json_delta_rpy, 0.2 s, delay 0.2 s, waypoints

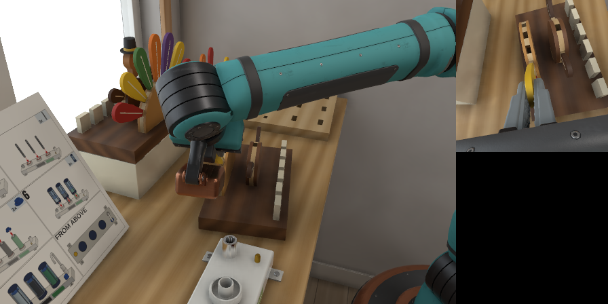R 619 242 169, 11 -68 -72, -99 -16 0, 7. Base. Camera 395 855 554, 27 -82 -51, -95 -33 3

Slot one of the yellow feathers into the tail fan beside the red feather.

{"arm": {"position": {"x": 1.3, "y": -6.5, "z": -6.7}, "rotation": {"roll": -0.1, "pitch": 0.2, "yaw": -0.2}, "grip": 0.00}, "base": {"forward": 0.3, "left": -0.4, "turn_left": 0.1}}
